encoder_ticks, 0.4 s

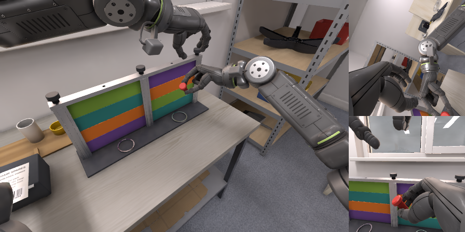R joints 75 12 -60 72 105 -50 8, 555 142 225, -36 66 -66, 67 68 31, 9, tips 13 27 105, 21 48 106, 6 49 106, -9 35 47, -18 35 43. L joints 132 54 -102 116 83 -49 20, 521 123 352, 50 -2 -86, -59 72 -36, 31, tips 13 -17 104, 20 -61 105, 5 -61 105, -8 -34 55, -18 -32 50. Torso joints 572. Base. Head 20 41. Camera 133 29 499, 70 25 -66, 34 -94 0
2900,2180,1368,2869,3244,1479,2136,9,13,27,105,21,48,106,6,49,106,-9,35,47,-18,35,43,3549,2667,889,3371,2997,1495,2275,31,13,-17,104,20,-61,105,5,-61,105,-8,-34,55,-18,-32,50,572,0,0,2048,2271,2519

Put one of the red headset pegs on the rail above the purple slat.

2880,2126,1500,2713,3396,1379,1963,0,15,37,102,20,44,104,5,44,103,-9,35,47,-18,35,43,3562,2658,886,3391,2962,1472,2277,31,13,-18,104,20,-62,105,5,-61,105,-8,-34,55,-18,-32,49,572,0,0,2048,2271,2519
